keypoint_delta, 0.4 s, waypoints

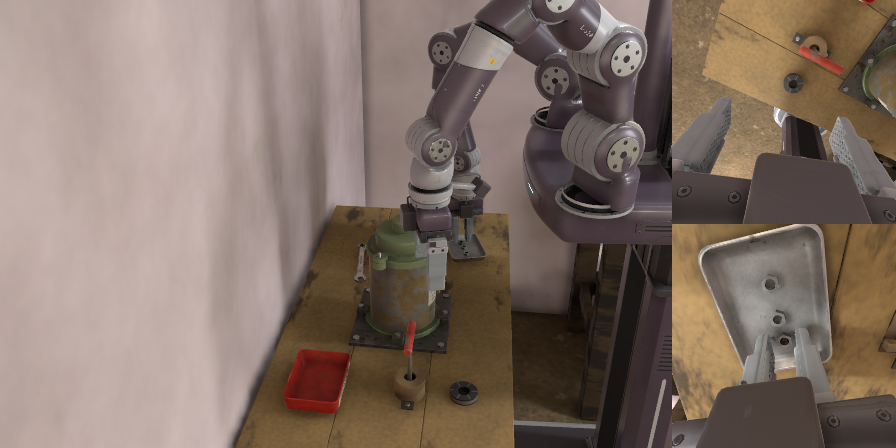R 286 960 1640, 0 100 0, -100 0 -7, 22. L 127 654 1025, 1 100 0, -9 0 100, 94. Base. Camera 1728, -2 48 87, 100 5 0

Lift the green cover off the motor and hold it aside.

R463405432497501484501501517 L500500499500500501500501501 B500500500
